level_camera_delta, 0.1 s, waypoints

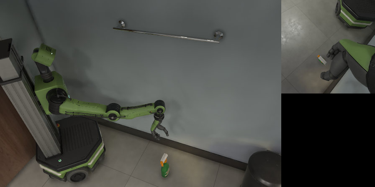R 12 1228 994, 49 84 -24, -84 52 10, 54, tips 15 12 124, 21 81 126, 4 81 125, -12 82 122. Camera 1684, -7 65 76, 99 11 0

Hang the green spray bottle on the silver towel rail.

R500522500500500500501t500499500i500501500m500500500r500500500
